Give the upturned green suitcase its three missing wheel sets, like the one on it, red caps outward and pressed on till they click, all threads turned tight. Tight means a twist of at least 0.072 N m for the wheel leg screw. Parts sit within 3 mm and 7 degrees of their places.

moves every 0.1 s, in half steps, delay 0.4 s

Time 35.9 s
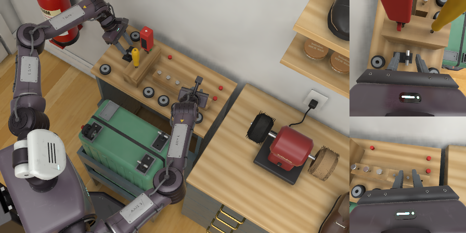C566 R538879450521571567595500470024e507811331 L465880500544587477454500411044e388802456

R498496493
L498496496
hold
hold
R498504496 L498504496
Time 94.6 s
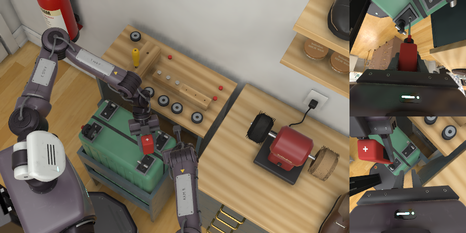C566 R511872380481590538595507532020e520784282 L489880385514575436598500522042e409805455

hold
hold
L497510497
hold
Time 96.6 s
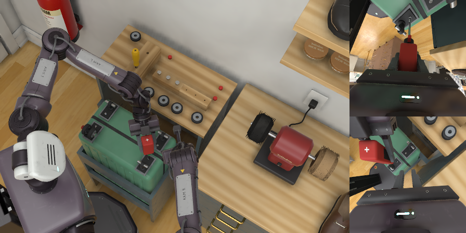C566 R511872380481590538595507532020e520784282 L489881385514575436598500522042e410805455

L497510497
hold
L497510497
hold
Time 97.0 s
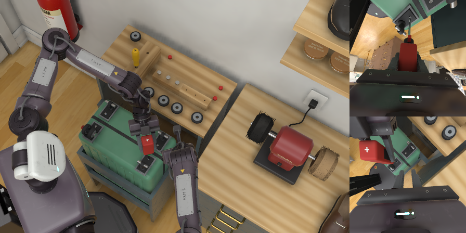C566 R511872380481590538595507532020e520784282 L489881385514575436598500522042e410805455

L497512497
hold
hold
hold
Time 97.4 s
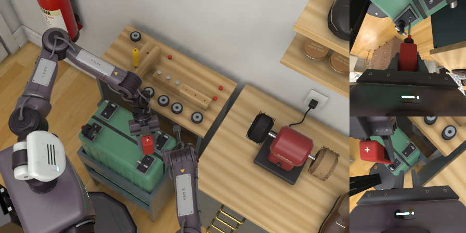C566 R511872380481590538595507532020e520784282 L489881385514575436598500522042e410805455

hold
hold
hold
hold
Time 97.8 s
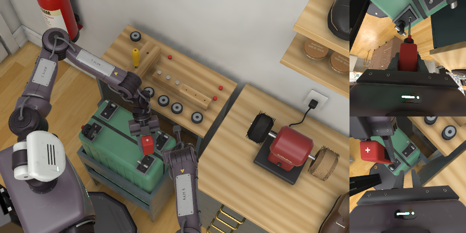C566 R511872380481590538595507532020e520784282 L489881385515575436597500522042e410805455

hold
hold
hold
hold
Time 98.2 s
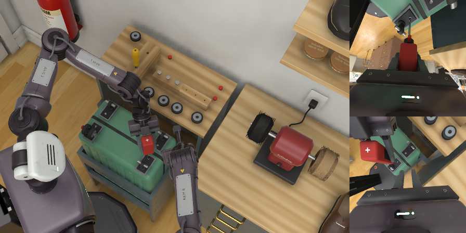C566 R511872380481590538595507532020e520784282 L489881385516575436597500524042e409806455

L497502497
L497496497
L497494497503500500500
L497492497503496500500
L499484499500496500500
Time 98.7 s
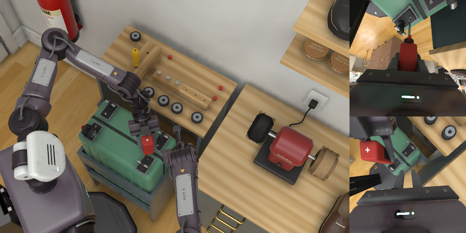C566 R511872380481590538595507532020e520784282 L489881385515575436597500524042e409806455

L497472500500498500500
L492460503
L488454510e483480501
L473456529500496500500e459482503
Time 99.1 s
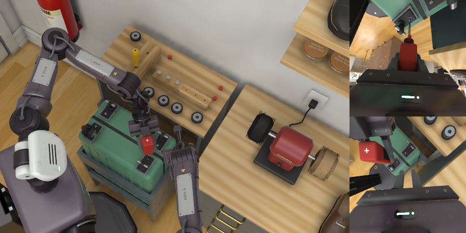C566 R511872381481590538595507532020e520784281 L489881385517576437597500526042e408806455

L455464549500494500500e434490504
L438474571500492500500
L424484583500490500500
L420488587499490499500
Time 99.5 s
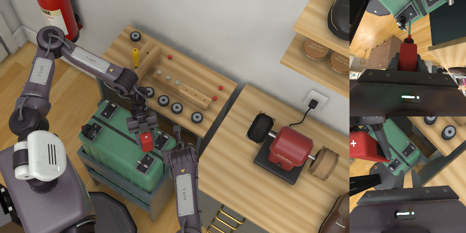C566 R511872381481590538595507532020e520784282 L487872388517576437596500526042e402802456

L422490588499490501500
L423490587499490501500
L423490587500492500500
L422490588501492501500
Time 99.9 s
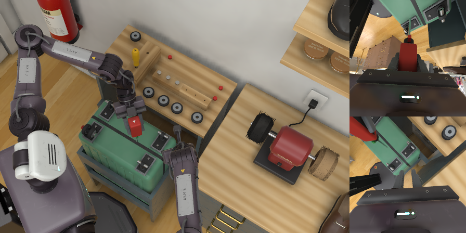C566 R511871381481590538595507532020e520784282 L473867404522576439594499533042e379805454

L424490585501490501500
L441500565500492500500
L458510543499496501500
L469516534500496503500
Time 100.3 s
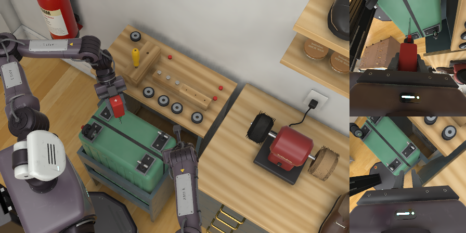C566 R511872381481590538595507532020e520784282 L456865424527575440592499540042e362810449

L477528525
L485544513
L492542506
L496528502
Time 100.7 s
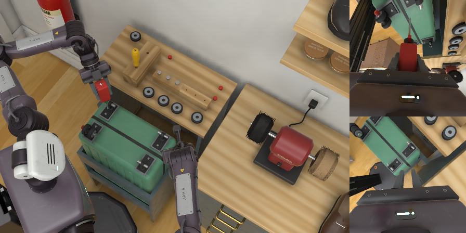C566 R511872381481590538595507532020e520784282 L444866437530575441589500545042e356812446

L497512497
hold
hold
L500496497
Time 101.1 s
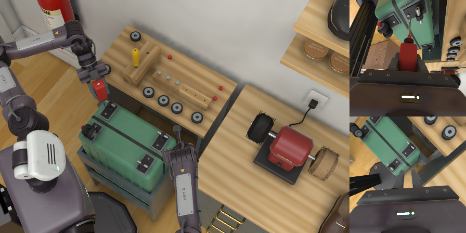C566 R511872381481590538595507532020e520784281 L442875441530575441589500546042e356812445

hold
hold
L500498492500498497500
L502502483500498494500
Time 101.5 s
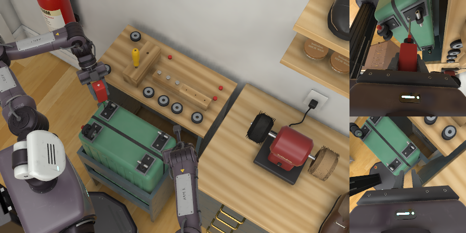C566 R511872381481590538595507532020e520784281 L442876440530575442589500546042e356812445

L502504480500500494500
L502504480501500496500
L501504487
L500504494501500499500
L497504497
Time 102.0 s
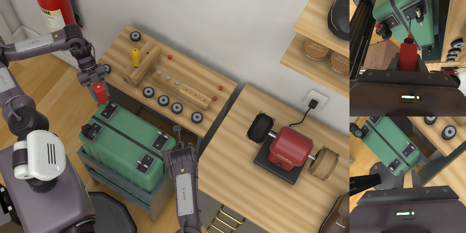C566 R511872381481590538595507532020e520784282 L442877438532574442589498546042e354813444

L497504497
L499506499
L500506497
L500506497
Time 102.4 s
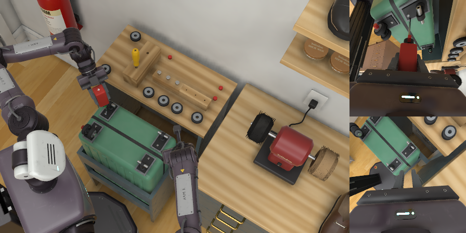C566 R511872381481590538595507532020e520784282 L442879437533575442588496546042e353813443

hold
L499500499
hold
hold
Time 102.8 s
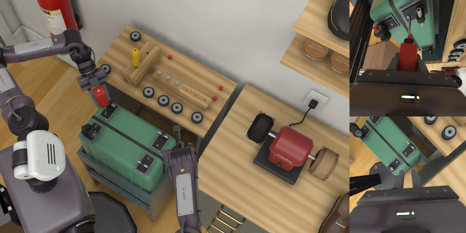C566 R511872381481590538595507532020e520784282 L442881437533575442588496546042e353813444

hold
L498498496
hold
hold
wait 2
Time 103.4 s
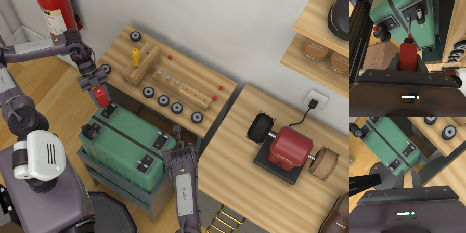C566 R511872381481590538595507532020e520784282 L442881437534574442588496547042e353813444

L499500499
hold
hold
hold
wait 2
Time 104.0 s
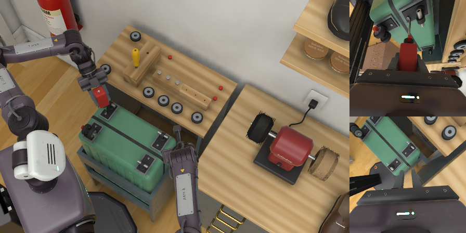C566 R511872381481590538595507532020e520784282 L442881437534574442588496547042e353813444

L498502496
hold
hold
hold
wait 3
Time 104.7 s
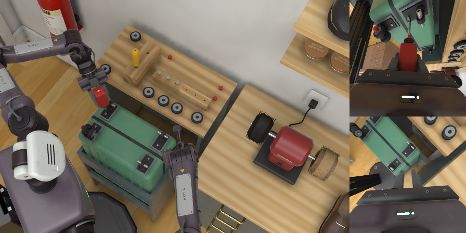C566 R511872381481590538595507532020e520784282 L442881437534574442588496547042e353813444

L499504499
hold
hold
hold
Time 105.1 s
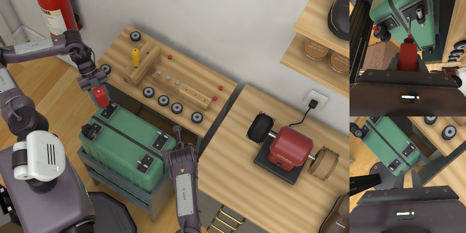C566 R511872381481590538595507532020e520784282 L442881437534574442588496547042e353813444

hold
hold
L499506499
hold
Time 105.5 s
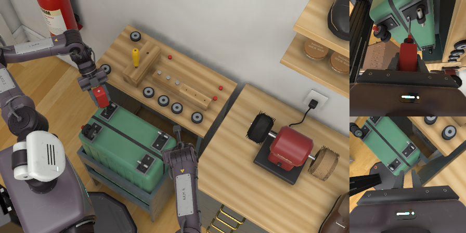C566 R511872381481590538595507532020e520784282 L442881437534574441588496546042e353813444

hold
hold
hold
hold
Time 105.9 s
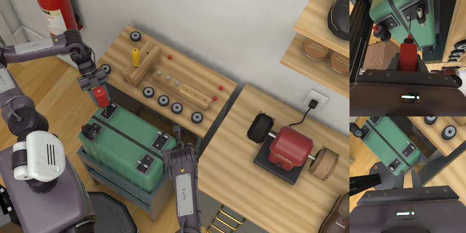C566 R511872380481590538595507532020e520784282 L442881436534574441589496546042e353813444

hold
hold
hold
hold
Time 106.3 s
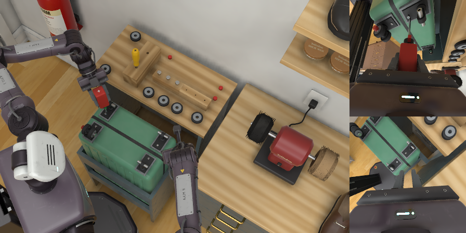C566 R511872381481590538595507532020e520784282 L442881436534573441589497546042e353813444

hold
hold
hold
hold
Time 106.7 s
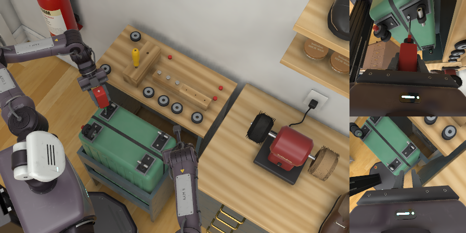C566 R511872380481590538595507532020e520784282 L442881436534573441589497546042e353813444

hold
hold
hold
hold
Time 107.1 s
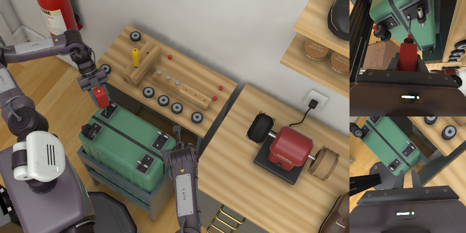C566 R511872380481590538595507532020e520784282 L442881436534573441589497546042e353813444

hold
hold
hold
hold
